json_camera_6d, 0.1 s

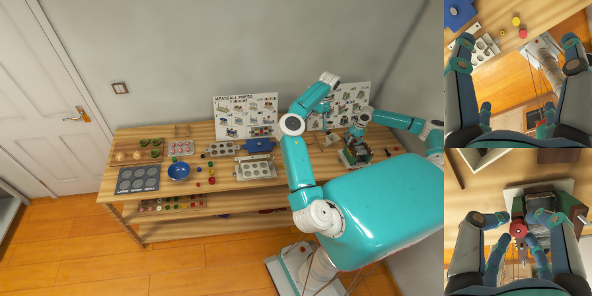R 772 -41 1421, 3 65 76, 68 54 -50, 34, tips 0 -24 123, 23 0 123, 0 24 123, -23 0 123. L 445 -133 1135, 3 65 76, 94 -27 19, 126, tips 0 73 123, 73 0 123, 0 -73 123, -73 0 123. Base. Camera 1211, -4 -65 -76
{"right": {"position": [0.772, -0.041, 1.421], "rotation": [0.733, -0.529, 0.429, 0.680, 0.541, -0.495], "gripper": 0.034, "thumb": [0.000, -0.024, 0.123], "index": [0.023, 0.000, 0.123], "middle": [0.000, 0.024, 0.123], "ring": [-0.023, 0.000, 0.123]}, "left": {"position": [0.445, -0.133, 1.135], "rotation": [-0.330, -0.713, 0.619, 0.943, -0.273, 0.189], "gripper": 0.126, "thumb": [0.000, 0.073, 0.123], "index": [0.073, 0.000, 0.123], "middle": [0.000, -0.073, 0.123], "ring": [-0.073, 0.000, 0.123]}, "base": [0.000, 0.000, 0.000]}

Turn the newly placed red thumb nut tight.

{"right": {"position": [0.772, -0.041, 1.422], "rotation": [0.736, -0.526, 0.426, 0.676, 0.543, -0.498], "gripper": 0.025, "thumb": [0.000, -0.020, 0.124], "index": [0.019, 0.000, 0.124], "middle": [0.000, 0.019, 0.123], "ring": [-0.018, 0.000, 0.123]}, "left": {"position": [0.445, -0.133, 1.135], "rotation": [-0.330, -0.713, 0.619, 0.943, -0.273, 0.189], "gripper": 0.126, "thumb": [0.000, 0.073, 0.123], "index": [0.073, 0.000, 0.123], "middle": [0.000, -0.073, 0.123], "ring": [-0.073, 0.000, 0.123]}, "base": [0.000, 0.000, 0.000]}
